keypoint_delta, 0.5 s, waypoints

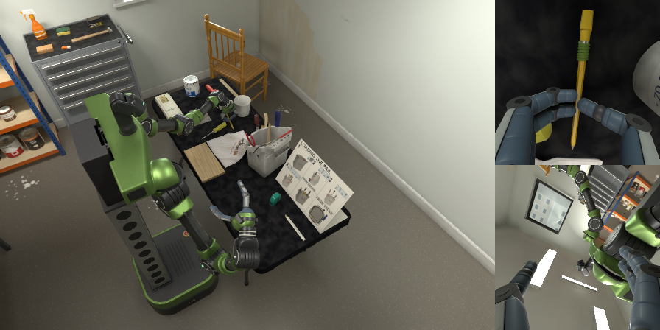R -81 1022 699, -55 -5 83, -71 55 -43, 122, tips 0 -70 145, 12 69 147, -12 69 146. L -134 1563 1710, 0 100 1, 95 0 32, 0, tips 0 9 128, 12 -9 130, -12 -9 130. Base. Camera 1565, 0 77 64, 100 1 0

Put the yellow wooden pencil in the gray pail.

R500500500497502499503497503i500500500m500500500 L489501504495499501505499500t500498499i500502499m500501499 B500500500
